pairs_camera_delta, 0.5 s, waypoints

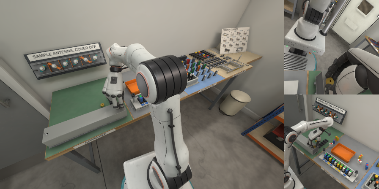R -130 53 656, 1 71 70, -9 70 -71, 16, tips 20 49 176, 34 85 178, 9 89 178, -14 61 79, -31 60 72. Base. Camera 611, 0 -70 -71

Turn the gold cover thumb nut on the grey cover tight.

position x=+0 y=+0 z=+0 rotation rx=-0.1 ry=-0.4 rz=+0.4 grip=+7 thumb thumb_x=+0 thumb_y=-4 thumb_z=+0 index index_x=+0 index_y=+4 index_z=+0 middle middle_x=+0 middle_y=+4 middle_z=+0 ring ring_x=+0 ring_y=+0 ring_z=-1 little little_x=+1 little_y=-1 little_z=+0 | base forward=+0 left=+0 turn_left=+0.0
